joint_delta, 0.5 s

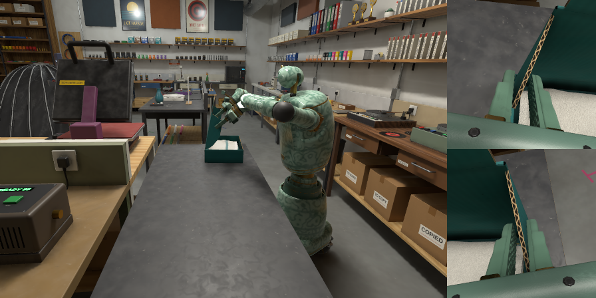R joints 113 43 -81 124 88 -108 110, 584 -149 1016, 76 3 -65, 6 -100 3, 14. L joints 127 45 -98 121 -144 83 49, 601 140 1017, 75 -14 -65, -20 -98 -2, 17. Torso joints 191. Base. Camera 729 1507 1349, -11 -94 -32, -99 11 2

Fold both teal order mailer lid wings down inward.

R511456480499501465565510 L502462494510462537542507 B500500500
